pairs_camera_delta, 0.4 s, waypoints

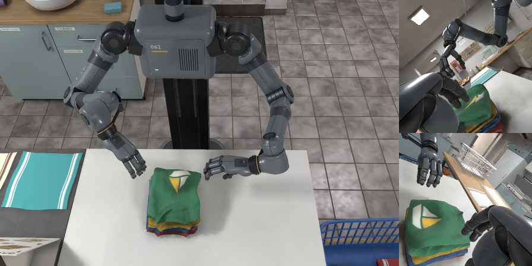R -223 104 1299, 13 65 75, 69 48 -54, 60, tips 16 9 123, 27 85 125, 6 85 124, -16 85 121. L 62 142 1350, -52 51 68, 85 34 40, 60, tips 17 -8 123, 27 -85 125, 6 -85 124, -16 -85 121. Base. Camera 1284, -3 -60 -80

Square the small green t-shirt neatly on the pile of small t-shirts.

R: position x=+6 y=+3 z=+36 rotation rx=-10.9 ry=-2.8 rz=-25.4 grip=-1 thumb thumb_x=+0 thumb_y=+0 thumb_z=+0 index index_x=+0 index_y=+0 index_z=+0 middle middle_x=+0 middle_y=+0 middle_z=+0 ring ring_x=+0 ring_y=+0 ring_z=+0 | L: position x=-19 y=+1 z=+10 rotation rx=+0.1 ry=-6.4 rz=+4.9 thumb thumb_x=+0 thumb_y=+0 thumb_z=+0 index index_x=+0 index_y=+0 index_z=+0 ring ring_x=+0 ring_y=+0 ring_z=+0
